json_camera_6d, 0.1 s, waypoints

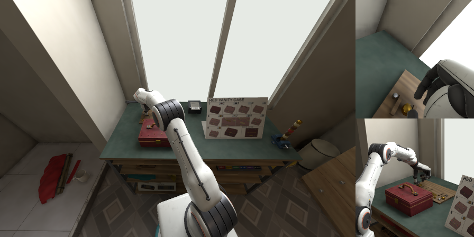R -264 -51 1045, 0 73 69, -7 -69 72, 12, tips 24 43 155, 24 91 157, 9 61 105, -14 57 94, -31 56 84. Base. Camera 708, 0 -74 -68
{"arm": {"position": [-0.264, -0.051, 1.045], "rotation": [-0.998, 0.044, -0.051, -0.067, -0.687, 0.723], "gripper": 0.012, "thumb": [0.024, 0.043, 0.155], "index": [0.024, 0.091, 0.157], "middle": [0.009, 0.061, 0.105], "ring": [-0.014, 0.057, 0.094], "little": [-0.031, 0.056, 0.084]}, "base": [0.000, 0.000, 0.000]}

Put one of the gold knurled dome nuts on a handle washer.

{"arm": {"position": [-0.264, -0.045, 1.051], "rotation": [-0.998, 0.045, -0.052, -0.069, -0.693, 0.717], "gripper": 0.012, "thumb": [0.024, 0.043, 0.155], "index": [0.024, 0.092, 0.157], "middle": [0.009, 0.062, 0.105], "ring": [-0.014, 0.057, 0.093], "little": [-0.030, 0.056, 0.084]}, "base": [0.000, 0.000, 0.000]}
